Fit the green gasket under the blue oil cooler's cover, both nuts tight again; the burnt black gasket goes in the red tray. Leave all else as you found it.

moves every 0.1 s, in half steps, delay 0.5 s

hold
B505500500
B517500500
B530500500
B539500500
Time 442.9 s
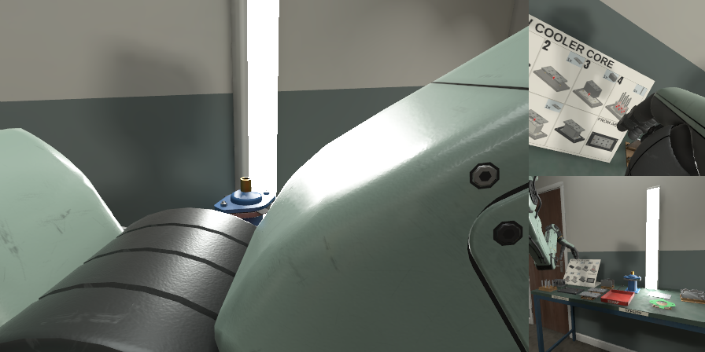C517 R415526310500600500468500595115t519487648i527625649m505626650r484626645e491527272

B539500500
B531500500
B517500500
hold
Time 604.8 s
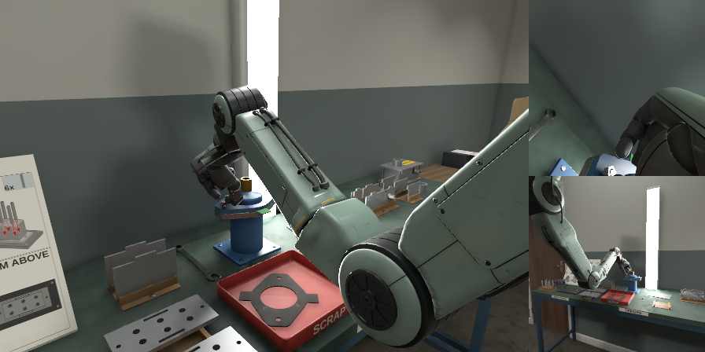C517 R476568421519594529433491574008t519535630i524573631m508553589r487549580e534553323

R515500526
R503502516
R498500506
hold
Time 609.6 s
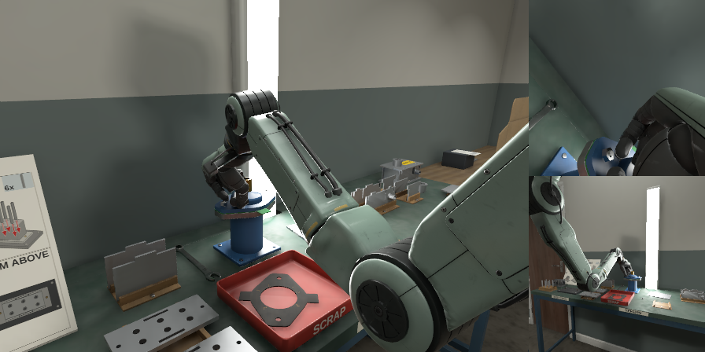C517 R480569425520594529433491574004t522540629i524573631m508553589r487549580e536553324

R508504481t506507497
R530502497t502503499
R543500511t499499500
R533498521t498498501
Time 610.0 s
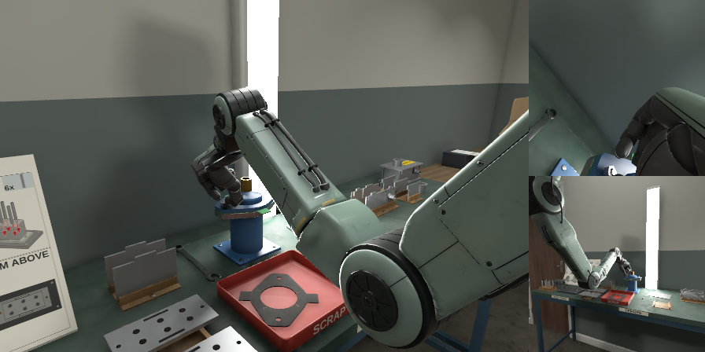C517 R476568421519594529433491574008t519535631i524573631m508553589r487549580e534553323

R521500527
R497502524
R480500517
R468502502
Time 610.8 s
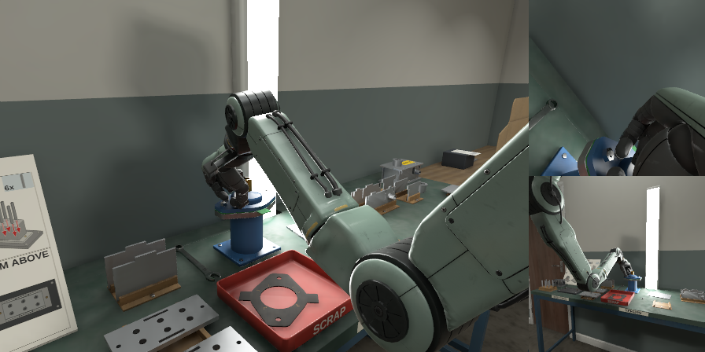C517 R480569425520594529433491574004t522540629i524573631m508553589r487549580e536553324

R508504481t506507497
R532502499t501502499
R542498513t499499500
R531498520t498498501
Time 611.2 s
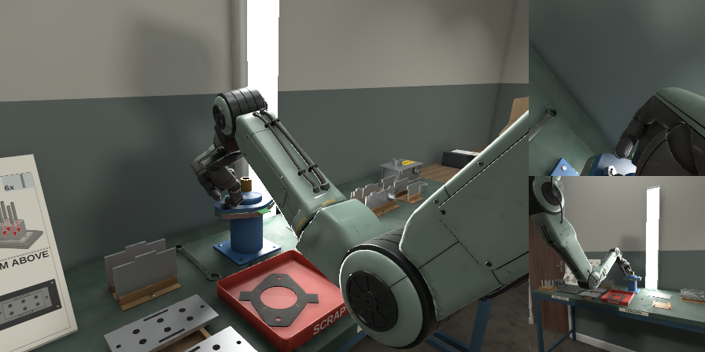C517 R476568421520594529434491574008t519535631i524573631m508553589r487549580e534553323

R517502524
R497504522
R478498516
R467500504
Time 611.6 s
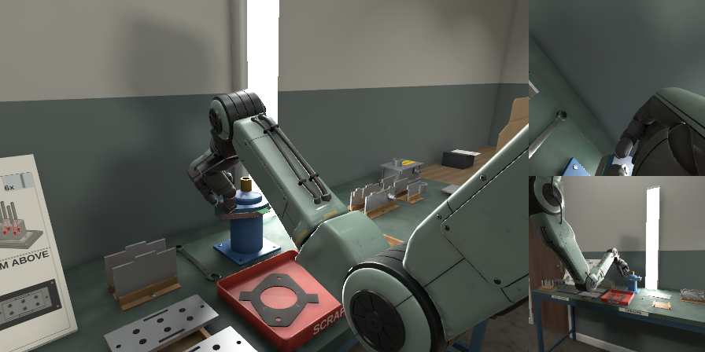C517 R478569420519594529433491574003t524541628i524575631m508553589r487549580e537555321

R465500491
R467500477
R473502471t506504498
R488504471t508506497
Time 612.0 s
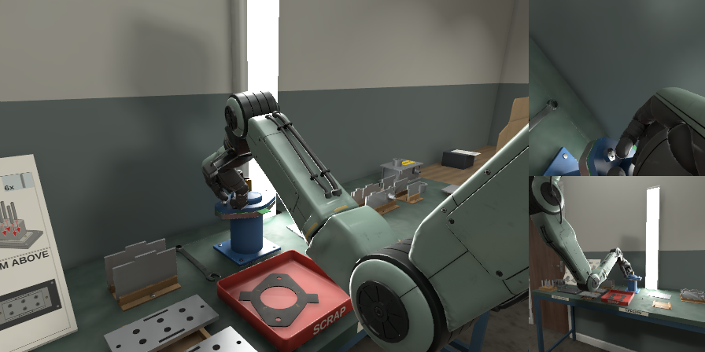C517 R480569425520594529433491574004t522540629i524573631m508553589r487549580e536553324

R508504481t507507497
R532502497t502503499
R542498513t499499500
R529498522t498498501
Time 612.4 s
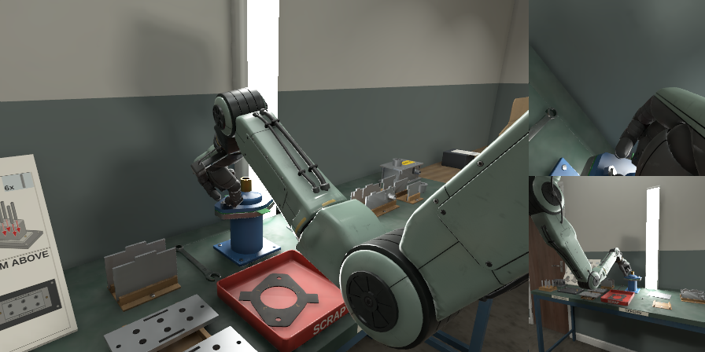C517 R477569422520594529434491574008t516535631i524573631m508553589r487549580e534553323

R515502526
R503502516
hold
R500500500
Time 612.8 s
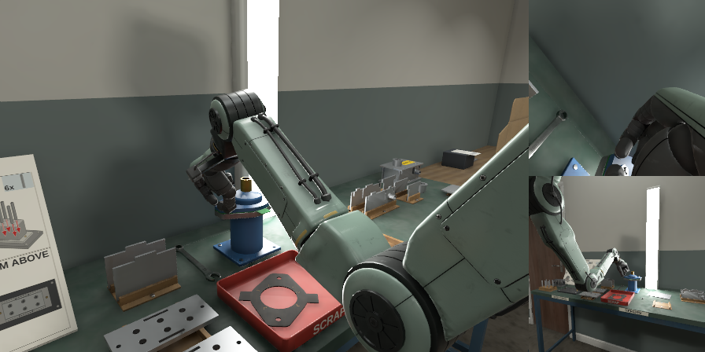C517 R478569419519594529433491574003t524542628i524575631m508553589r487549580e537555321

hold
R499500502
R491500508
R482500511
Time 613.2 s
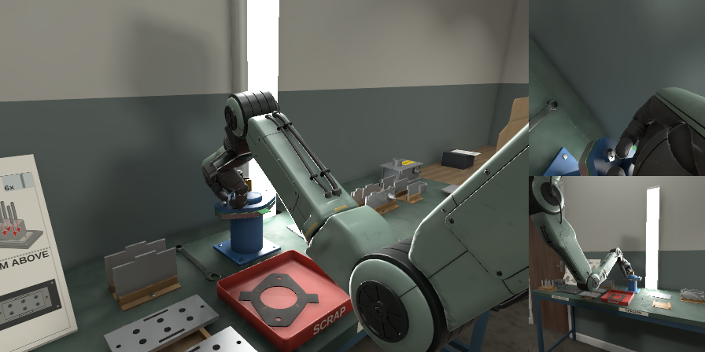C517 R482569423520594529433491574004t523540629i524573631m508553589r487548579e537554323

R472500502
R466500489
R467500477
R475502471t505504498
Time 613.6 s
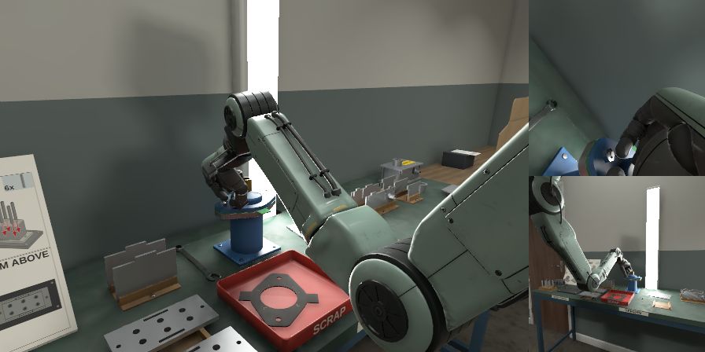C517 R481569424520594529434491574004t523540629i524573631m508553589r487549580e536554324

R488504471t508506497
R508504481t506507497
R532502497t502503499
R542500513t499500500
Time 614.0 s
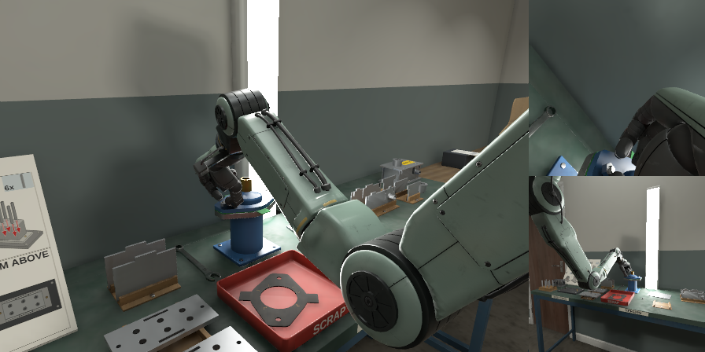C517 R477569424520594529434491574008t516536631i524573631m508553589r487549580e534553324

R533498521t498498501
R521500527
R497502522
R480500517
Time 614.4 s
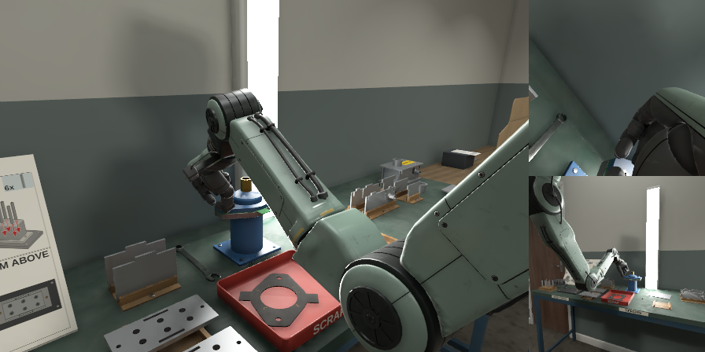C517 R478569419520594529433491574002t524541628i524573631m508553589r487549580e536555321

R467502504
R463500491
R467500477
R473502471t506504498
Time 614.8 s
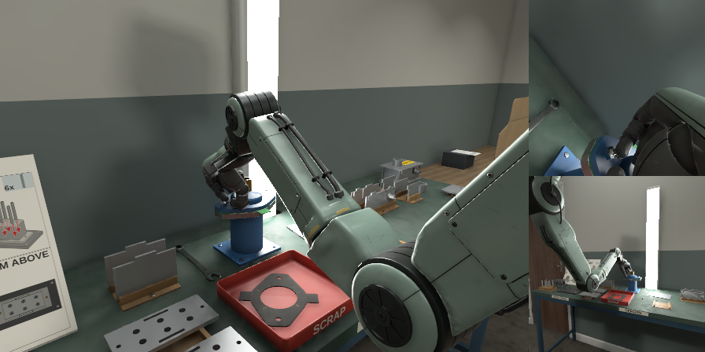C517 R482569423520594529433491574004t522540629i524573631m508553589r487548579e537554324

R488502471t508506497
R508504481t507507497
R530502497t502503499
R543500511t499500500
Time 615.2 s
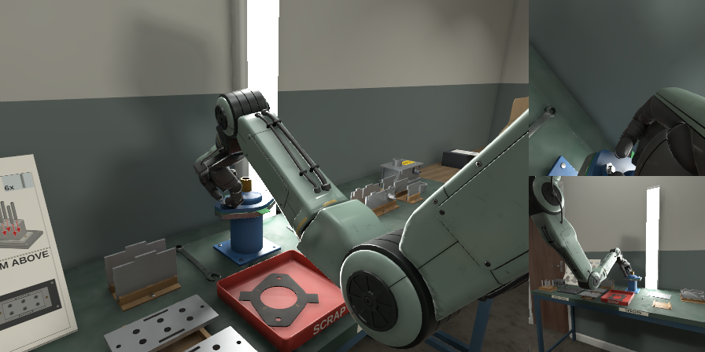C517 R477569424520594529434491574008t516535631i524573631m508553589r487549580e534553324

R533498521t498498501
R517502524
R495504523
R478500518
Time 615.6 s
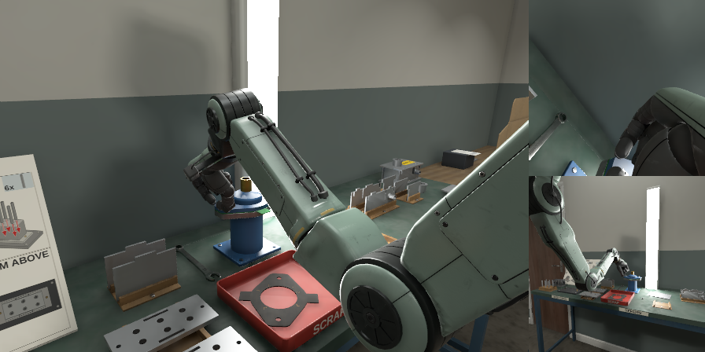C517 R477569419520594529433491574002t524541628i524573631m508553589r487549580e536555321

R468500502
R466500489
R467500477
R473502471t506504498
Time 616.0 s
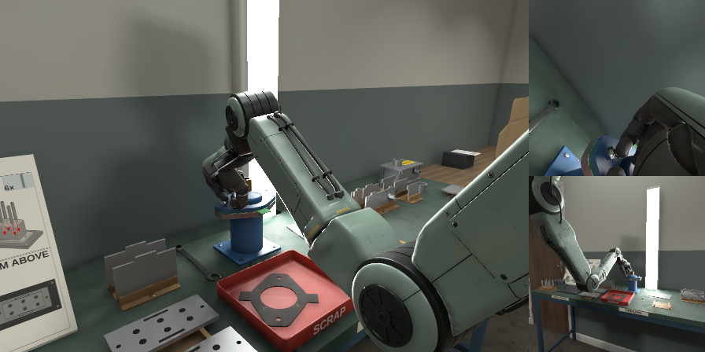C517 R481569424520594529433491574004t522540629i524573631m508553589r487548579e537554324

R489502469t509506497
R508504480t508507497
R530502499t502503499
R540498513t499500500
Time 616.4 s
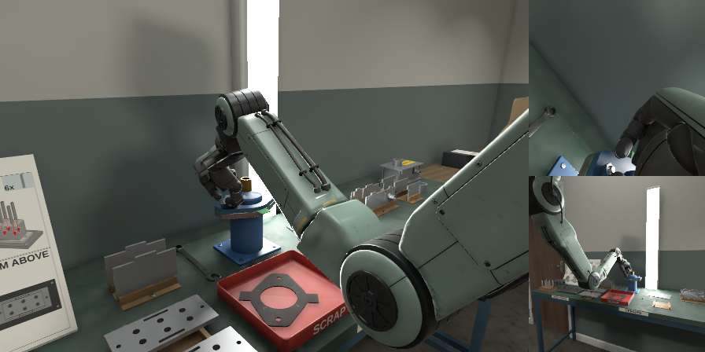C517 R477569424520594529434491574008t516536631i524573631m508553589r487549580e534553324

R529498522t498498501
R517500526
R503502516t499499500
hold
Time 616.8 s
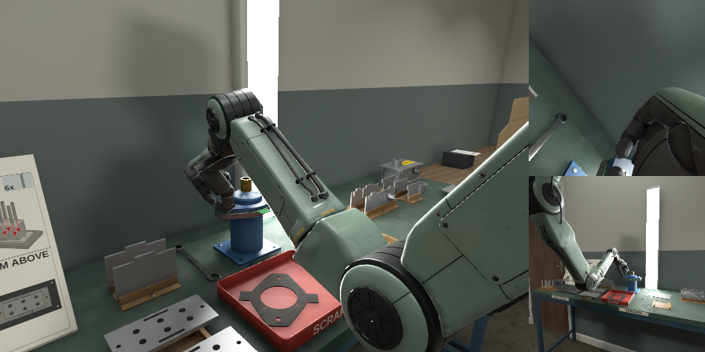C517 R477569419520594529433491574003t525541628i524573631m508553589r487549580e536555321

hold
hold
hold
R496500499497494503500
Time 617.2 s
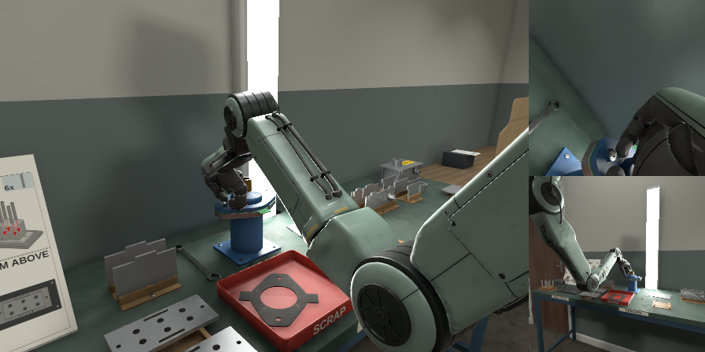C517 R482569423519594529433491574004t523540629i524573631m508553589r487548579e537554323

R493500496494486506500
R490500493491476508500
R488500492489470509500
R491500495489468509500
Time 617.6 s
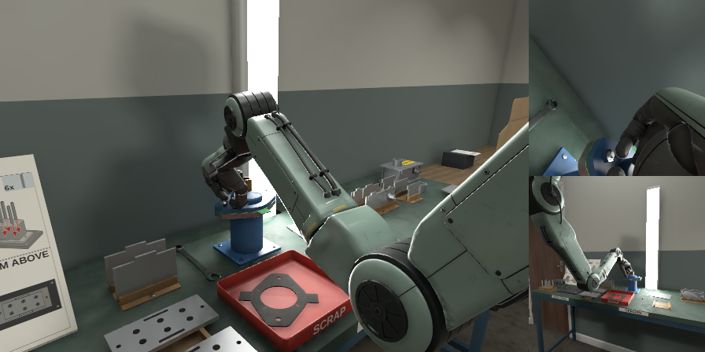C517 R482569423520594529433491574004t523540628i524573631m508553589r487549580e537554323

R494502498489468507500
R498500499490468505500
R500500500490466505500
R499502502490466505500
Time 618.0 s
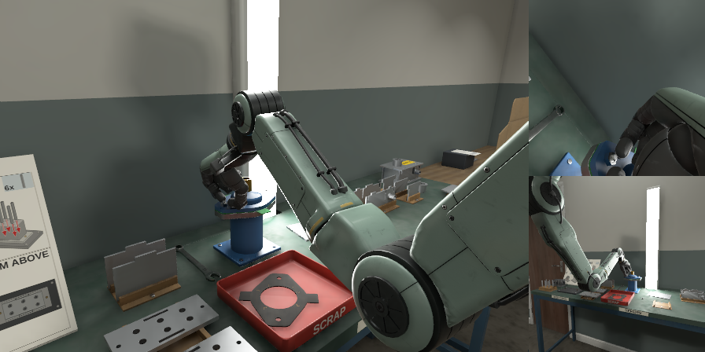C517 R479569422512596527424491565004t523540628i524573631m508553589r487549580e539554326

R499500502492468504500
R499500502492472504500
R501500503492476504500
R499500502495482503500
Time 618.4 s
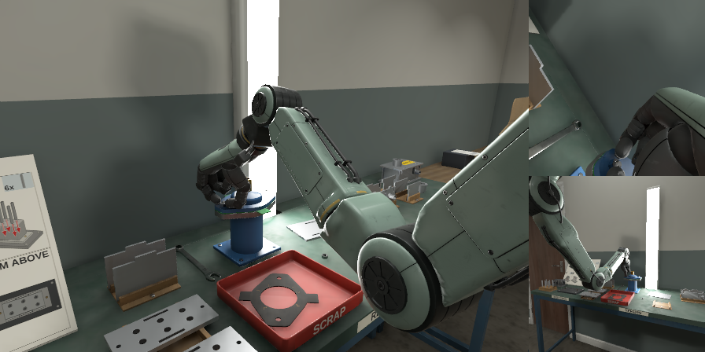C517 R478569421502598521411492545004t523540628i524573631m508553589r487549580e541551332

R500500500497490501500
R500500500497496501500
R500500500
Rt499500501
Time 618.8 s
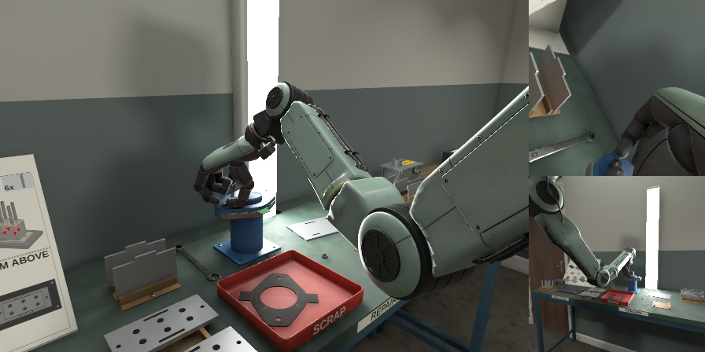C517 R478570422494599514403491521004t523540628i524573631m508553589r487549580e542547338

hold
Rt499501500i500498500
Rt500505500i501495500
hold
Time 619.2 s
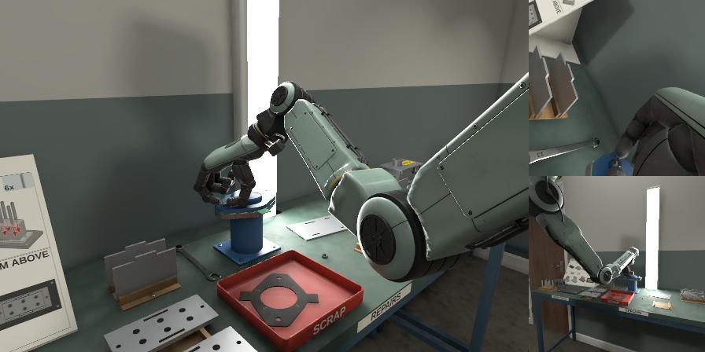C517 R477570422492599512402490516004t522540629i524573631m508553589r487549580e542545340

Rt500499500i501495500
Rt500500499i500499499
Rt500503498i500497498m500500499r500500499
Rt500505498m500500497r500500497
Ri500497499
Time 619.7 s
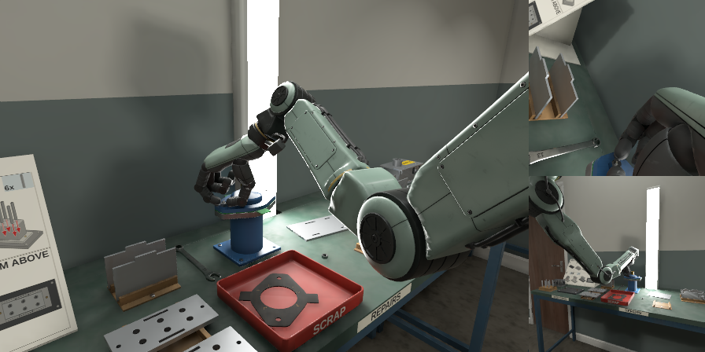C517 R478569421492599512402490517000t522542629i525569631m508553589r487549580e542545340

Rm500500497r500500497
R500502500500510500500t501505498i501496498m500500498
R500502500500522500500i501495498m500500497r500501497
R500502500500532500500t501506498m500500496r500501497
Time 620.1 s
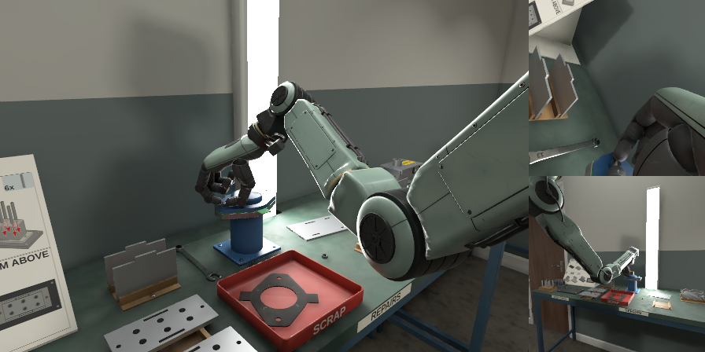C517 R477570422492599512402490517000t522541628i524568630m508553587r487549578e542545340

R500502500500536500500t501507497i501494497r500501497
R501502498500540500500i501493497m500500497r500501497
R501502498500544500500t501508496i501493496
R499502497500546500500i501492496
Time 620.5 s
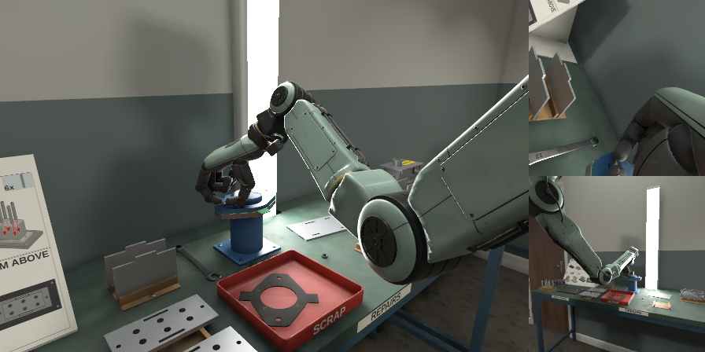C517 R478569422494599513404490528000t522542628i525568631m508553584r487549574e542547338

R499502497501548498500t501509496
R499502497501546498500t501510496i502491495m500500499
R499502497500544500500i502490495
R499502497500542500500
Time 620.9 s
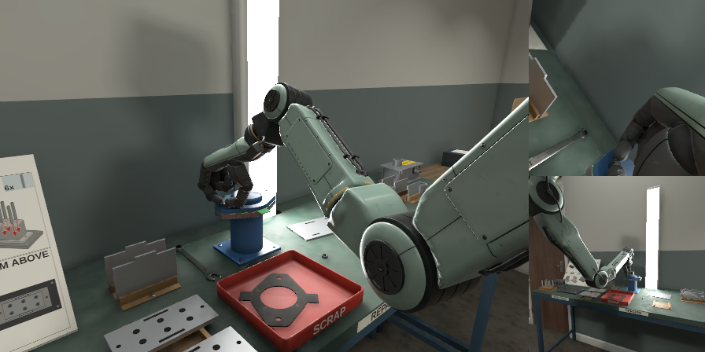C517 R478569422497599514415490552000t522542629i524568631m508553581r487550571e542551332

R499502497500540500500t502511495i502489494m500500499r500500499
R496502499500534500500
R496502499501526498500t502512494i503488493m500501498r500501498
R496502499500516500500
